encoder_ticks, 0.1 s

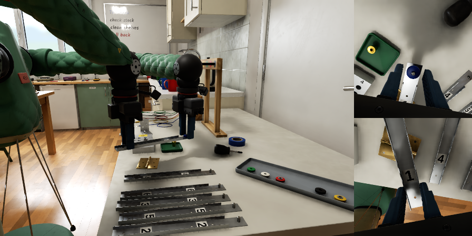R joints -5 119 -13 134 100 -57 27, 488 -486 84, 0 0 -100, 22 -98 0, 24. L joints 90 -17 -92 66 -89 89 -85, 684 -442 78, -1 3 -100, 22 -98 -3, 34. Torso joints 564. Camera 414 -1086 294, 34 91 -23, 94 -35 -1
1987,3404,1899,3577,3181,1401,2356,24,3069,1856,1001,2797,1031,3064,1083,34,564

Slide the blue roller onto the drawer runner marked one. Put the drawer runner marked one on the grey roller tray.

1989,3404,1898,3578,3180,1403,2357,0,3078,1863,1010,2808,1034,3063,1087,34,564
